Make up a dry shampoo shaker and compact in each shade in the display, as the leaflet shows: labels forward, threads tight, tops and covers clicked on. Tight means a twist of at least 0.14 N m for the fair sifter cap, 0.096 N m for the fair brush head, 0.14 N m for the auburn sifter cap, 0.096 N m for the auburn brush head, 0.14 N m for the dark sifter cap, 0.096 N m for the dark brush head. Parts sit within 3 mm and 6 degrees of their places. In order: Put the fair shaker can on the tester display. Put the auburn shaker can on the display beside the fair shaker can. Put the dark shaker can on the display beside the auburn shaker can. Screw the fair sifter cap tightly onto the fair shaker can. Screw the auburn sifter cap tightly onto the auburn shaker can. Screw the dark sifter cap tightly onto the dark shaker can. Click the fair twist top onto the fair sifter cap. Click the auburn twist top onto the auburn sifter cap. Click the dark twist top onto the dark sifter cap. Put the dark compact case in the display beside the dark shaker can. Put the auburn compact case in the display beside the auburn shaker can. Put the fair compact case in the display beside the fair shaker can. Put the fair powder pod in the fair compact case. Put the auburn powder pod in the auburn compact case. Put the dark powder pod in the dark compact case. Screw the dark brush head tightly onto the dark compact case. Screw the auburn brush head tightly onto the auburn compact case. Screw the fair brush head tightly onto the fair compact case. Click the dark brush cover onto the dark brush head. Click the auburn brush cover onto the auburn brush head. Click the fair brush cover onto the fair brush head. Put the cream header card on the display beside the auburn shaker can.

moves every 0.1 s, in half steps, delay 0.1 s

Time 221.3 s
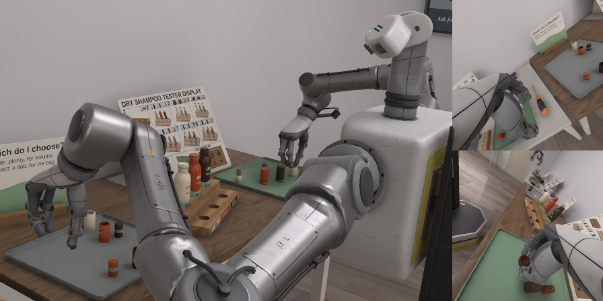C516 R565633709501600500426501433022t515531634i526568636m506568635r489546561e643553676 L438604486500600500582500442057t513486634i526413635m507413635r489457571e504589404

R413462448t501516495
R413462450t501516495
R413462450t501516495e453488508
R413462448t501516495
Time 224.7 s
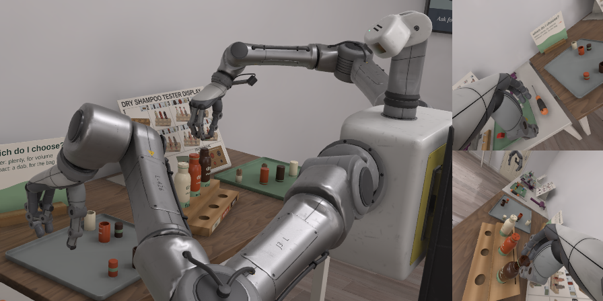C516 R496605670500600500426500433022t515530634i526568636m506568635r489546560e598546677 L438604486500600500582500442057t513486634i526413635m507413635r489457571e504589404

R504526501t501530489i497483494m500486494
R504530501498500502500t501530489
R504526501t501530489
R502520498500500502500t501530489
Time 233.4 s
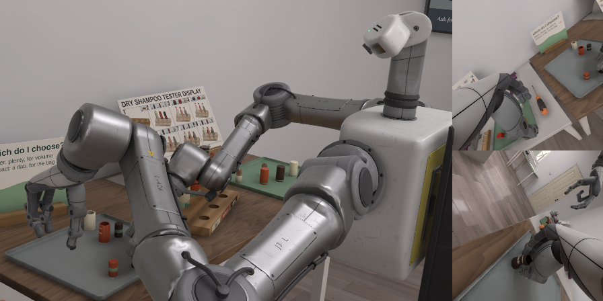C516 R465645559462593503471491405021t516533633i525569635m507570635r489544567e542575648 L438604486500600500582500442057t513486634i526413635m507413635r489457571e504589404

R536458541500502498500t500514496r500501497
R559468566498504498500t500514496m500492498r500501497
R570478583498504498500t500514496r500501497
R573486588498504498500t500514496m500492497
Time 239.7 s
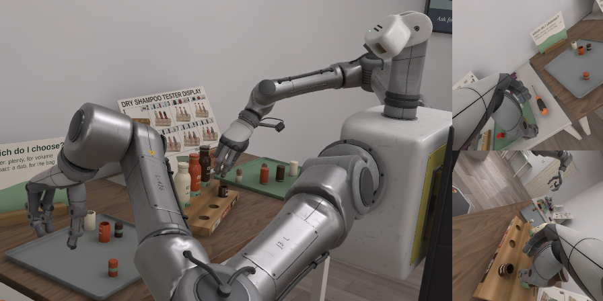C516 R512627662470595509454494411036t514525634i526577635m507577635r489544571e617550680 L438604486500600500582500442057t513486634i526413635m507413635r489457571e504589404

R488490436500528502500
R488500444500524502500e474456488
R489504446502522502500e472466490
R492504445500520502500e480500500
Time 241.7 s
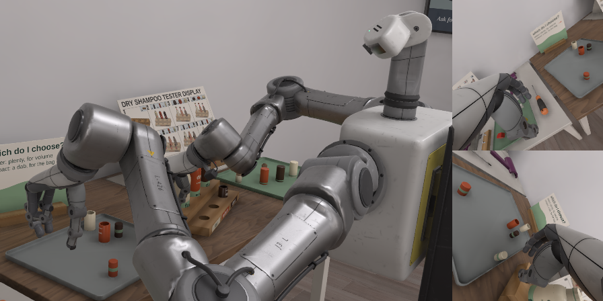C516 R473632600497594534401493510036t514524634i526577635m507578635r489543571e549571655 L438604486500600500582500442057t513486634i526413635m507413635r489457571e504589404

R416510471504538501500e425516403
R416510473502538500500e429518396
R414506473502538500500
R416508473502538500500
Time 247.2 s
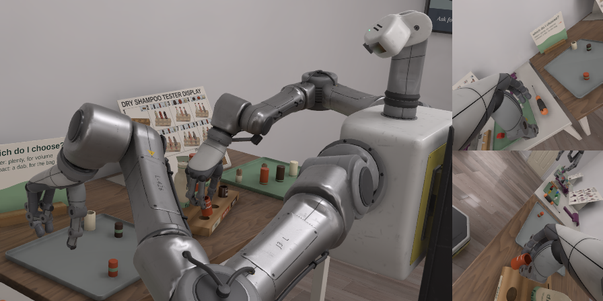C516 R500630606499598522445517418019t516533634i526569636m506567635r489547560e579567675 L438604486500600500582500442057t513486634i526413635m507413635r489457571e504589404

R520516623476438515500t499516495m501494498
R518514623479436520500t499516495
R517512616483438521500t499516495
R513512587488454516500t499516495
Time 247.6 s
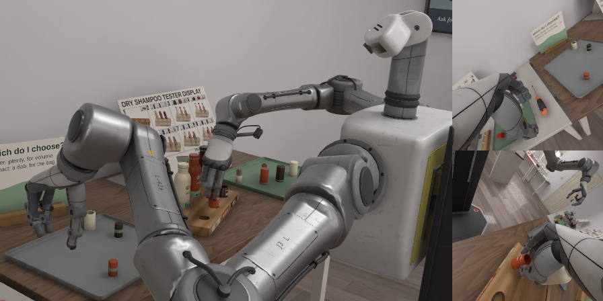C516 R504633630482598501486498401019t516532634i527568636m507567635r489547560e596572680 L438604486500600500582500442057t513486634i526413635m507413635r489457571e504589404

R508510555493472511500t499516495
R506506530497484505500t499516495
R504504519500490502500t499516495
R504502511t499516495
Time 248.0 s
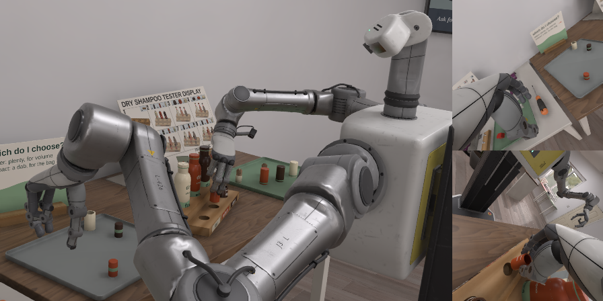C516 R506635643474596489511492401019t516532634i527568636m507567635r489547560e598578680 L438604486500600500582500442057t513486634i526413635m507413635r489457571e504589404

R503500507500498500500t499516495
Rt499516495
R503500503t499516495
Rt499516495
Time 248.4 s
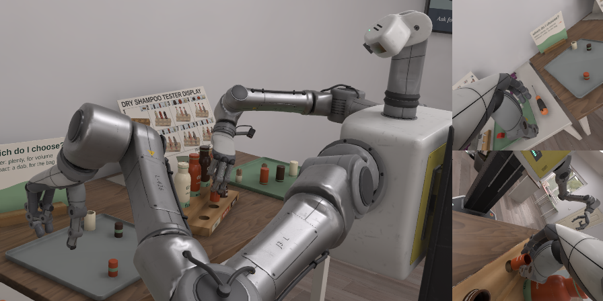C516 R506635645474596488514492401019t516532634i527568636m507567635r489547560e598578680 L438604486500600500582500442057t513486634i526413635m507413635r489457571e504589404

Rt499516495
Rt499516495
Rt499516495
R502500498t499516495
R498510500501502494500t499516495
R496520499502504490500t499516495e479502495
R498526500502502492500t499516495e480504496
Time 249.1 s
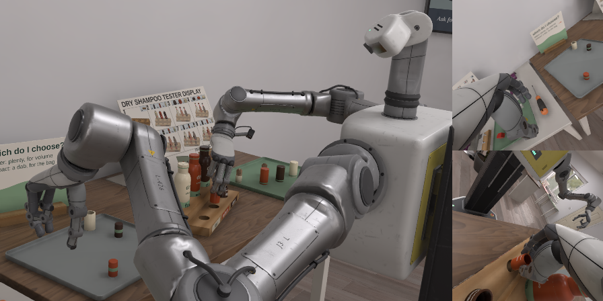C516 R505637645477597489513492401019t516532634i527568636m507567635r489547560e597579680 L438604486500600500582500442057t513486634i526413635m507413635r489457571e504589404

R502524500t499516495m500494498
R504522501t499516495
R502518500t499516495
R502514500t499516495
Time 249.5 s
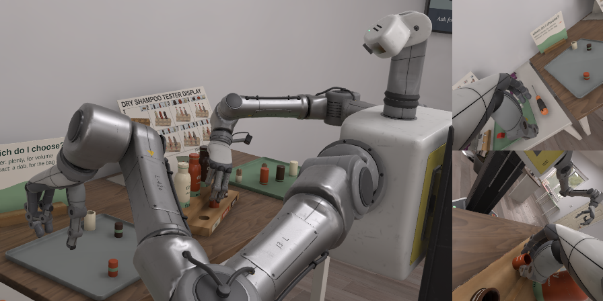C516 R505642645479597490512492401019t516532634i527568636m508567635r489547560e595580679 L438604486500600500582500442057t513486634i526413635m507413635r489457571e504589404

R502508500t499516495
Rt499516495
Rt499516495
Rt499516495
Rt499516495
Rt499512497i498492498m499496499 Lt500498500i500502500m500502500
Rt500504499i499497499m500499499 Lt501495500i500505500m500505500
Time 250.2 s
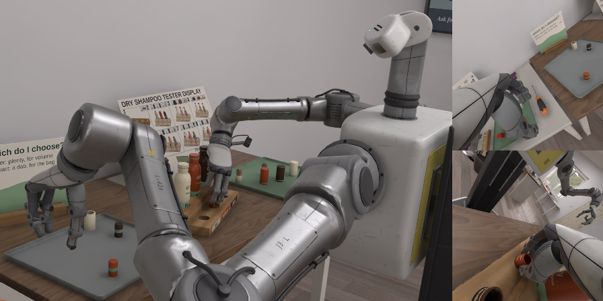C516 R505644645479597490512492401019t516532634i527568636m508567635r489547560e594581679 L438604486500600500582500442057t513486634i526413635m507413635r489457571e504589404

Rt500499500i500501500m501500500 Lm500505500
Rm501501500 Lt501496500i500505500m500505500
Rt500499500i500501500m500501500 Lt501496500i500504500m500505500
Ri500501500m500501500 Li500504500m500504500
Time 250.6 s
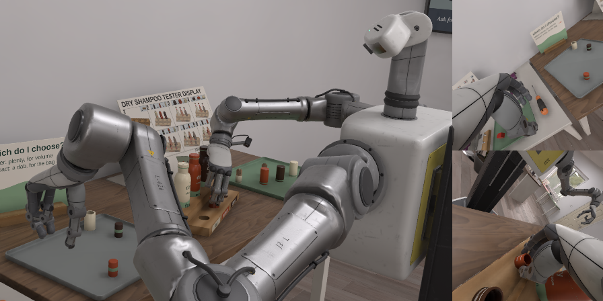C516 R505644645479597490512492401023t515530634i527570636m508568636r489547560e594581679 L438604486500600500582500442046t513481634i526419635m507419635r489457571e504589404

Rt500497500i500503500m500503500 Lt500497500i500504500m500503500
Rt499493500i500507500m500509500r500499503 Lt500497500
R504496499t499493500i499507500m499508500r500499506 L503496503500498498500t500491499i499504500m500505499r500500499
R506478501500504500500t499496500i499504500r500499506 L501482515504496493500t500501500i499500500m499500500r501500500
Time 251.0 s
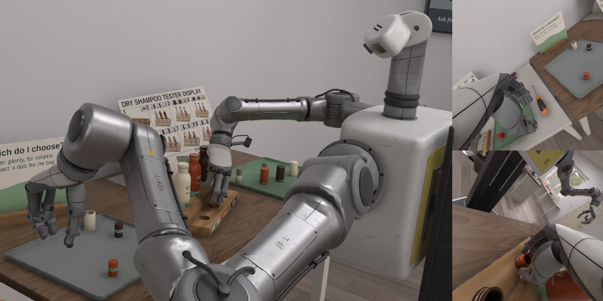C516 R505644645479597490512492401033t514526634i527575636m508574636r489546562e594582679 L438604486500600500582500442038t514477634i526423635m507423635r489457571e504589404

R513458507502512500500t500499500r500499506 L497470532505494487500t500499500i500501500m500501500
R534448520502532498500t500501500r500498505 L492472566510488474500t499503501i500498501m500498501r500500501
R557450531501550496500 L490480592513482460500i500499500
R562460534499552496500r500499502e596450509 L493484589513480462500i500499500m500499500
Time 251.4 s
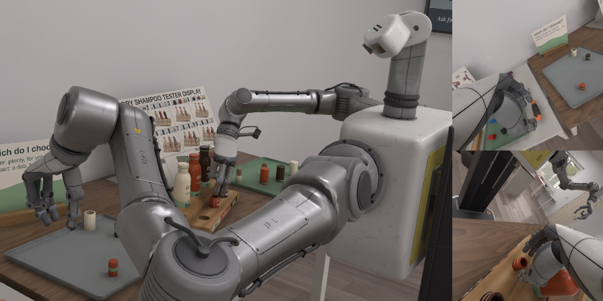C516 R510636648479598495496494400038t514524634i526577636m507578636r489544570e601577681 L437600496515599505584490447036t514476634i526423636m507424635r490457571e497580407

R553472530499544496500e579456503 L495488571510482472500e460410542
R546478525499538496500e566464498 L495494558510486475500e453472545
R548476525499540496500 L494496564508486473500e435534555
R558472533499550496500 L494496585507482471500
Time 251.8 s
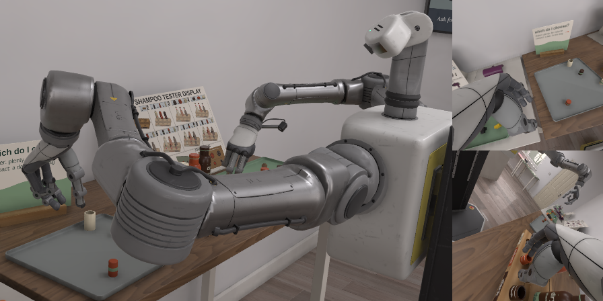C516 R520630654481598501465494407037t514524634i526577636m507578636r489543571e619567682 L436598512536592514586473457037t514476634i525423635m507423635r489457572e487561416

R571470540497560495500 L497496604505482468500
R576468546497564495500 L503494613501482469500
R578466546497564495500 L507494614497482475500
R578466546495564495500 L505494614492482482500
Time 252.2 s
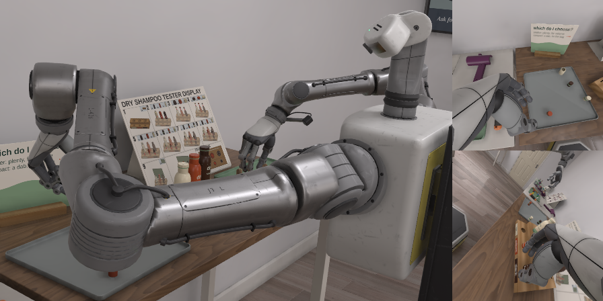C516 R534623663487599507428495430037t514524634i526577636m507578636r489544571e640557678 L436597533553582522583454467037t514476634i526423635m507423635r489457572e470574435

R578466544495566495500 L505494614488484487500
R576466544495566495500 L507494614485486493500
R576466546495566495500 L507496614480488498500e460486635
R576466546495566497500 L505502614476488505500e469456628
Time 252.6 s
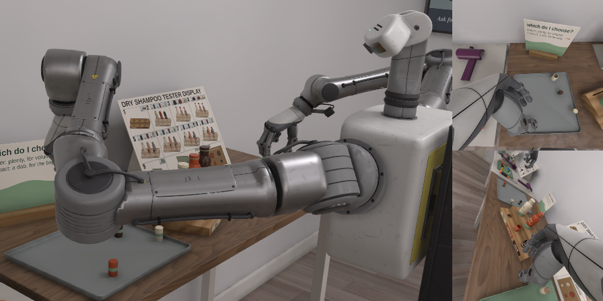C516 R550617673494600508404497471037t514524634i526577636m507578636r489544571e659546668 L437596557559579520581444481037t514476634i526423635m507423635r489457572e457577460

R578466546494566499500 L502512613473488510500
R578464546494564499500 L497530606469486518500e491448633
R576466546492564498500 L493552597466488523500e502444631
R574466543492564498500 L485568585462488531500e512456630
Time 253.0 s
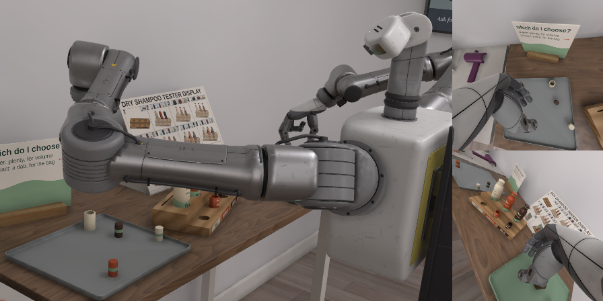C516 R567610683499600505402498518037t514524634i526577636m507578636r489544571e673537655 L436600580551586507586449501037t514476634i526423635m507423635r489457572e452568488

R567470539494558501500 L482582574462486535500e520480631
R549476529498542500500e521484472 L481590567461484538500e531494638
R531486517498524500500 L480596563460484542500e546506645
R517492508500512500500 L480598563459482544500e563532657
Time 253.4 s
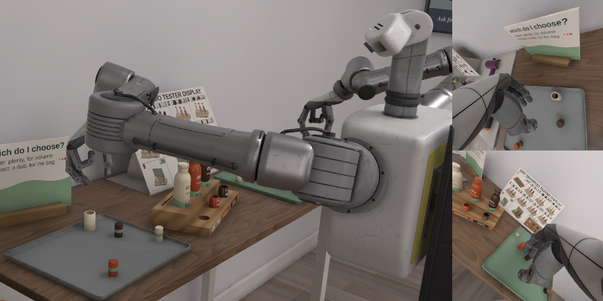C516 R579605691500600501415499552037t514524634i526577636m507578636r489544571e680530645 L432618595531594485594473522037t514476634i526423635m507423635r489457572e456561516

R511492505500508500500 L481584557466484544500
L489564539476488534500
R503496497 L494542517487494520500
L495526503493496511500
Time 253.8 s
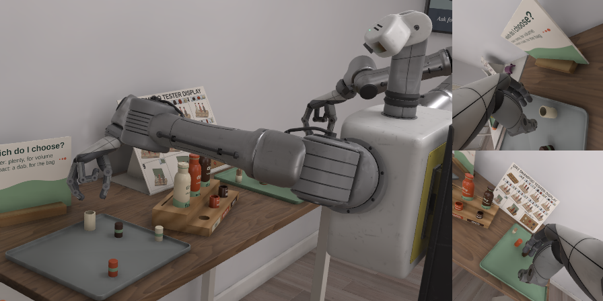C516 R581604692500600500417500556037t514524634i526577636m507578636r489544571e681530643 L427632606509593465594504535037t514476634i526423635m507423635r489457572e469569544

L496516499497498505500
L500508500499500504500
hold
hold
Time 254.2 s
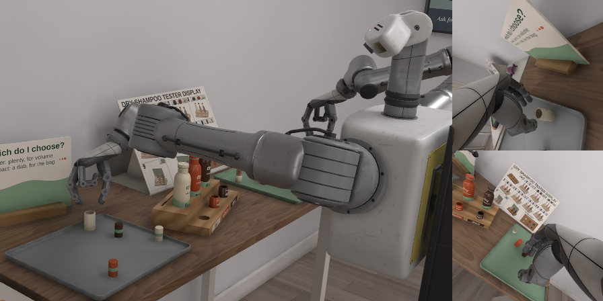C516 R581604692500600500417500556037t514524634i526577636m507578636r489544571e681530643 L427635607506593463593508535037t514476634i526423635m507423635r489457572e473572549

L501500496500500500500
R501496496
hold
hold
hold
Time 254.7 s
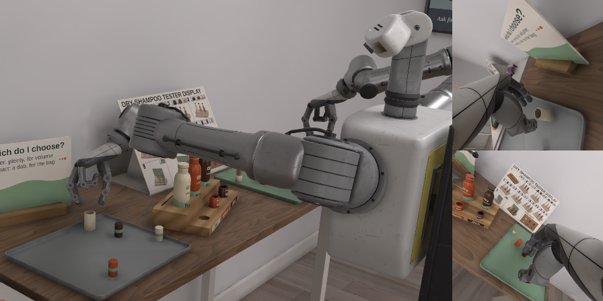C516 R581604692500600500417500556037t514524634i526577636m507578636r489544571e681530643 L427635607506593463593508535037t514476634i526423635m507423635r489457572e473573549

R499498494 L499498494
hold
R499496496
hold
hold
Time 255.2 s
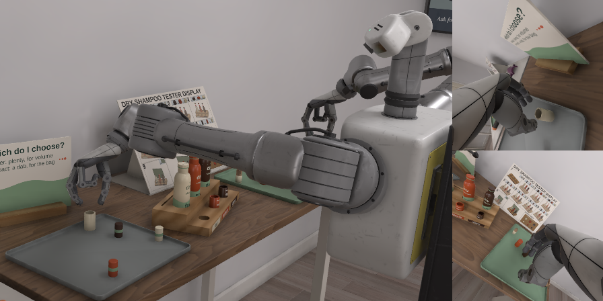C516 R581604692500600500417500556037t514524634i526577636m507578636r489544571e681530643 L426635606506593463593508535037t514476634i526423635m507423635r489457572e473573549

L503508495
R501498496 L504518493
L504530491
L502536490
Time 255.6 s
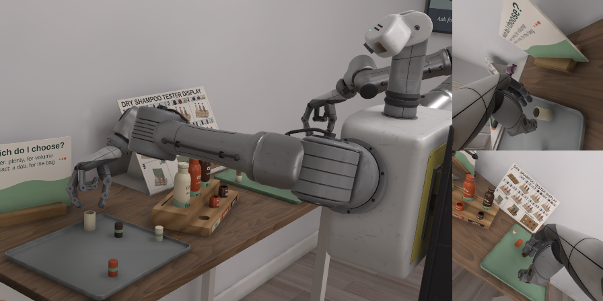C516 R581604692500600500417500556037t514524634i526577636m507578636r489544571e681530643 L427638606506593463593508535037t514476634i526423635m507423635r489457572e472574549

L501532494
L501522496
L503510497
hold
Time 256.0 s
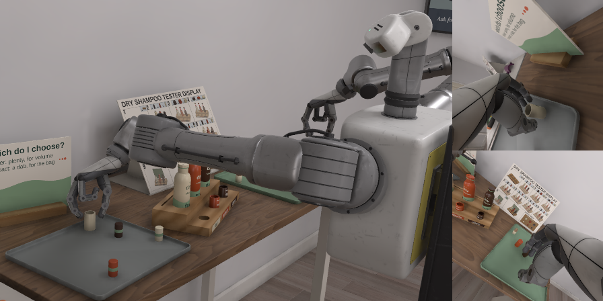C516 R581604692500600500417500556037t514524634i526577636m507578636r489544571e681530643 L427645605506593463593508535037t514476634i526423635m507423635r489457572e473578549

hold
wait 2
L500500498t501496500i500503500m500503500
L500502498t501492500i500506500m500507500
L501502496500502500500t502490500i500509500m500510500
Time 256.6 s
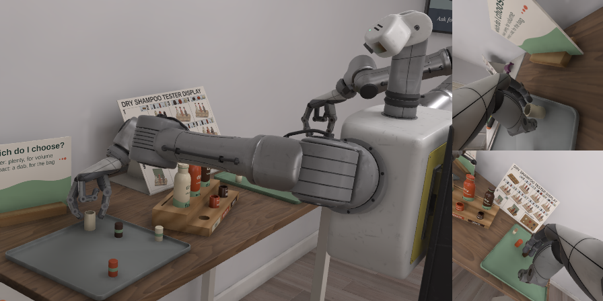C516 R581604692500600500417500556037t514524634i526577636m507578636r489544571e681530643 L427645605506593463593508535034t514474634i526424635m507425635r489457572e473578549

Lt500498500i500501500m500501500
Lt500494498i500503499m500503499r500500498
Lt501487496i499505498m500504497r500500497
Lt501483495i499508498m500508497r500500497
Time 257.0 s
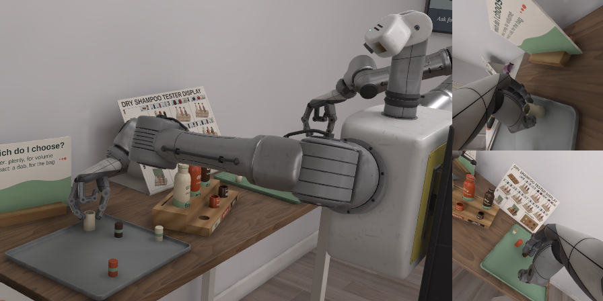C516 R581604692500600500417500556037t514524634i526577636m507578636r489544571e681530643 L427645605506593463593508535022t516468634i526429635m507430635r489457571e473578548

Lt501486496i499508498r500500497
Lt501486496r500500497
L501494496t501486496i499508498r500500497
L501474496t501486496r500500497
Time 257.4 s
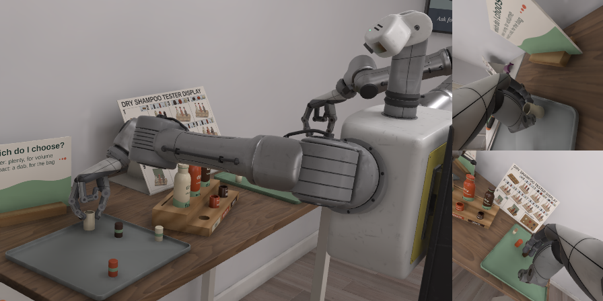C516 R581604692500600500417500556037t514524634i526577636m507578636r489544571e681530643 L427645605506593463593508535020t516466633i526430635m507431634r489457567e473578548

L505450497500504500500t501486496r500499497e494466499
L524436495500522500500t501486496r500499497
L547434490502544500500t501486496r500499497
L569450485502560500500t501486496
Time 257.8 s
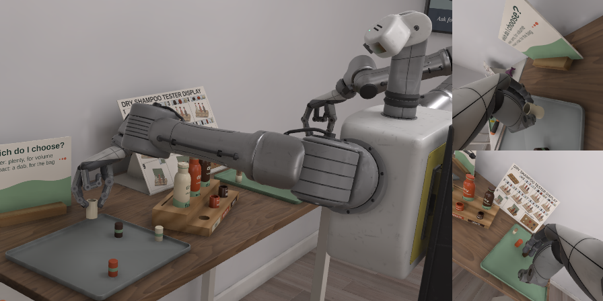C516 R581604692500600500417500556037t514524634i526577636m507578636r489544571e681530643 L430635605501593462597509524020t516466634i526430635m507431634r489456563e470572545

L580470483502566498500t501486496r500499498
L586488482502568498500t501486496e470466434
L588496483503568497500t501486496r500498499
L588498483501570496500t501486496
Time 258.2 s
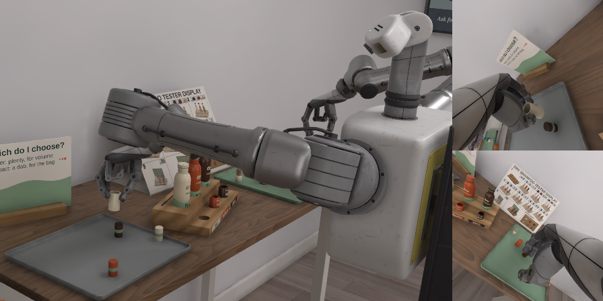C516 R581604691500600500417500556037t514524634i526577636m507578636r489544571e681530643 L445630603483593468597510477020t516466634i526430635m507431634r489455561e461562529

L586500480501570496500t501486496
L586500480501570496500t500486496e483488447
L586500480501568496500t500486496e485488448
L586498482501570496500t500486496e487496448
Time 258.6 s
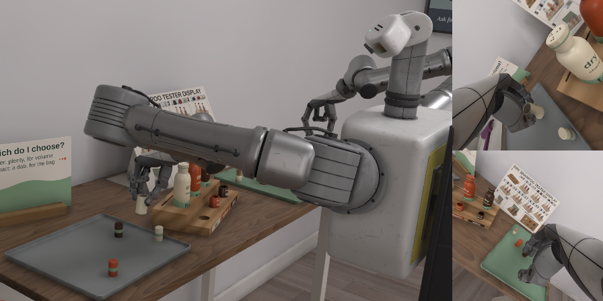C516 R581603692500600500417500556037t514524634i526577636m507578636r489544571e681530643 L463629600471594480574509434020t516466634i526430635m507431634r489453560e457559517

L585500486501570494500t500486496e488502450
L583498494501570494500t500486496e491502459
L581498504501570494500t500486496e493502468
L575498521501570494500t500486496i498508498e498502483
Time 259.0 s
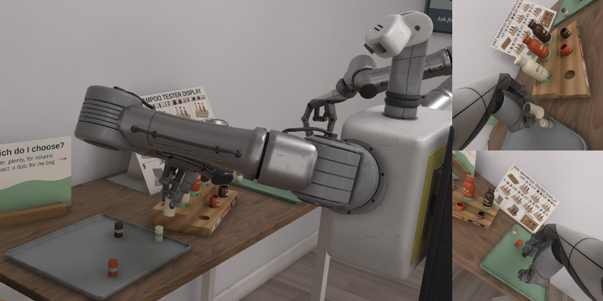C516 R581603692500600500417500556037t514524634i526577636m507578636r489544571e681530643 L480629599467594496533508406020t516466634i526430635m507431634r489453560e455558508

L567500538501570496500t500486496e498498498
L556498553501572496500t500486496e504490511
L543500563501572494500t500486496e507480522
L536506567501570494500t500486496
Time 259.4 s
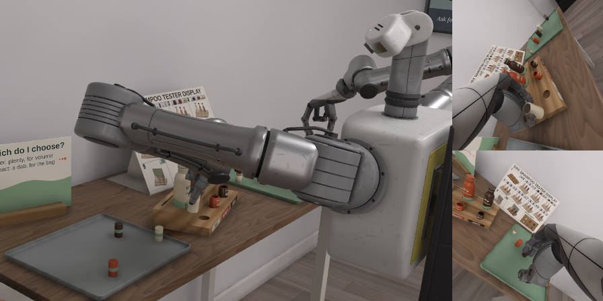C516 R581604692500600500417500556037t514524634i526577636m507578636r489544571e681530643 L492629607470595510490507401020t516466634i526430635m507431634r489453560e455556508

L530508566501566496500t500486496
L521516546501548496500t500486496
L509520525501528496500t500486496
L502518509502514498500t500486496
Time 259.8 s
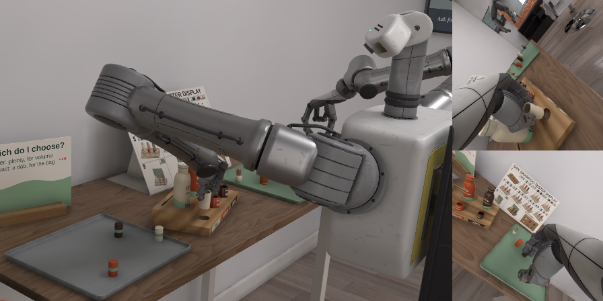C516 R581604692500600500417500556037t514524634i526577636m507578636r489544571e681530643 L499632621480596521447507415020t516466634i526430635m507431634r489453560e458550517

L502512502502508498500t500486496
L502506500t500486496
L502504500500502500500t500486496
Lt500486496
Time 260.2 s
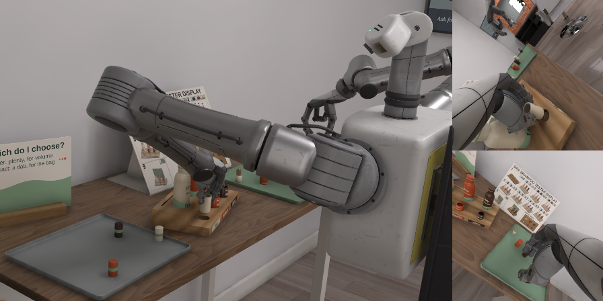C516 R581604691500600500417500556037t514524634i526577636m507578636r489544571e681530643 L499635622482596522443508418020t516466634i526430635m507431634r489453560e459551519

Lt500486496
Lt500486496
Lt500486496m500505499
Lt500486496
Lt500486496
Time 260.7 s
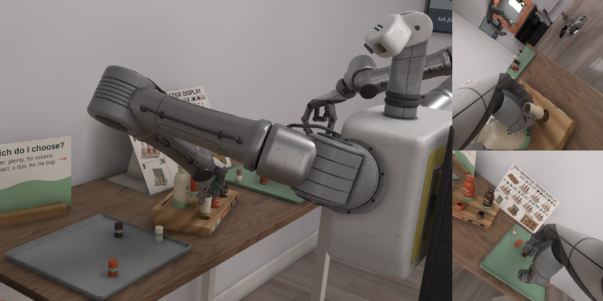C516 R581604692500600500417500556037t514524634i526577636m507578636r489544571e681530643 L499635622482596522443508419020t516466634i526430635m507431635r489453560e459551519

L500500498500502500500t500486496
L498504498497510497500t500486496m500506498
L497508497493518494500t499486496
L497512497493518494500t499486496
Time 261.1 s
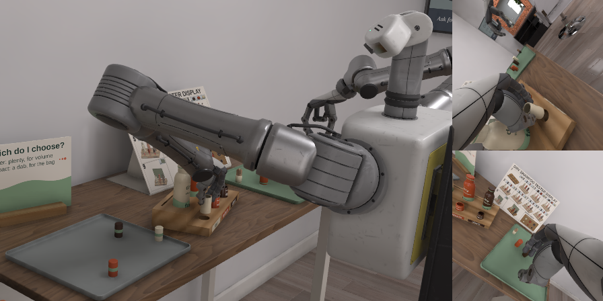C516 R581604692500600500417500556037t514524634i526577636m507578636r489544571e681530643 L499636622483596522440508420020t516466634i526430635m507431635r489453560e459549520

L497516497495514497500t499486496
L497518497497508497500t499486496
L498520498t499486496
L499520496500500500500t499486496
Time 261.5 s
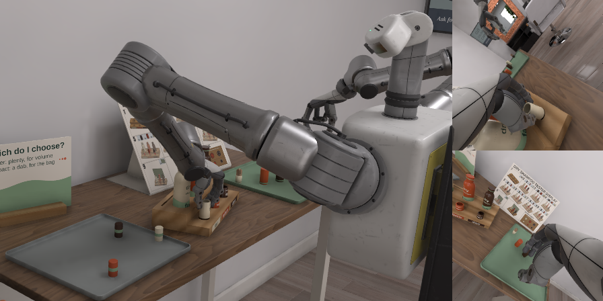C516 R581604692500600500417500556037t514524634i526577636m507578636r489544571e681530643 L499639622488597520432507427020t516466634i526430635m507431635r489453560e464541526

L501518496t499486496
L501512496t499486496
L501508496t499486496
Lt499487496
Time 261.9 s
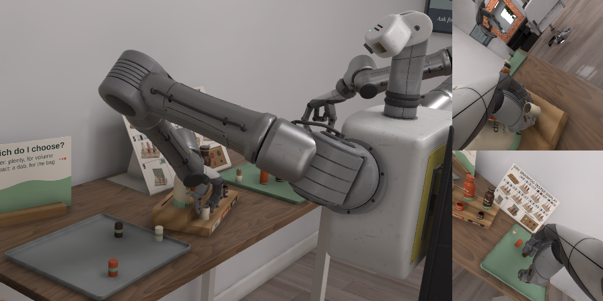C516 R581604692500600500417500556037t514524634i526577636m507578636r489544571e681530643 L498643622489597519432507427020t516466634i526429635m507431635r489453560e463546527

Lt499487496
Lt499487496
Lt499487496
Lt499490497i499506498m500504498
Lt500497499i500502499m500501499
Lt500501500i500499500m500499500
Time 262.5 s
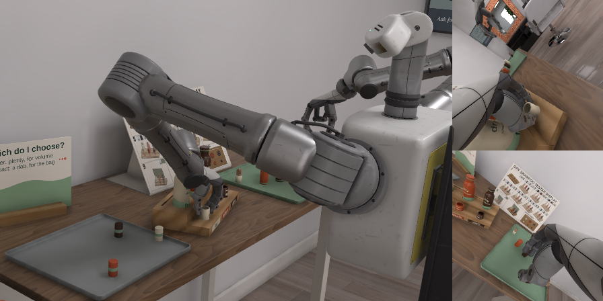C516 R581604692500600500417500556037t514524634i526577636m507578636r489544571e681530643 L498644622489597520432507427020t516466634i526429635m507431635r489453560e463546526

hold
Lt500501500i500499500
Lt500501500m500499500
Lt499503500i500497500m500497500
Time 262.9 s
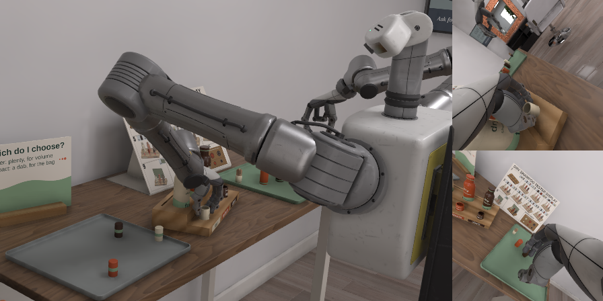C516 R581604692500600500417500556037t514524634i526577636m507578636r489544571e681530643 L498644622488597520432507427023t516468634i526427635m507429635r489453560e463546526

Lt499507500i499493500m500493500r500501503
L502500498500496500500r500501505
L508500500502470502500i500498500r500501506
L509500498505444505500t500502500m500499500r500501506
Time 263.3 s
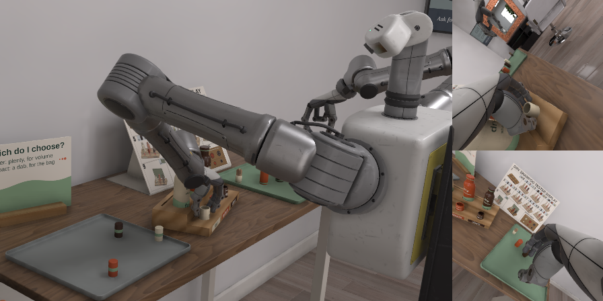C516 R581604692500600500417500556037t514524634i526577636m507578636r489544571e681530643 L499644622488597519435506425036t515474634i525421635m507423635r489454564e462547526

L501496496507432508500i500502500r500501505e473632463
L500494500509436506500r500502504
L505494503507454506500
L506496501503474503500
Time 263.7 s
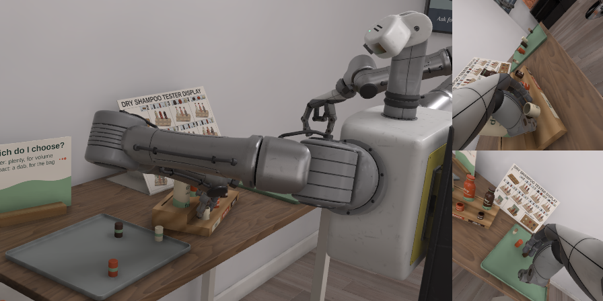C516 R580603691500600500417500556037t514524634i526577636m507578636r489544571e681530643 L499644622477596514473508404036t514475634i525423635m507422635r489456570e457571519

L502498498502490502500r500500501
hold
hold
hold
